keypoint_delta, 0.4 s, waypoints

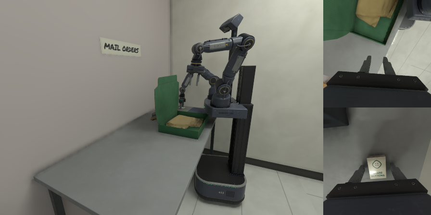R 244 502 1805, -1 100 1, 42 0 91, 75. L 215 118 1021, -9 100 2, 98 9 -20, 35. Base. Camera 520, -1 27 96, 100 2 0

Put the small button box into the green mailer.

R500509500500499501500499501 L500500500
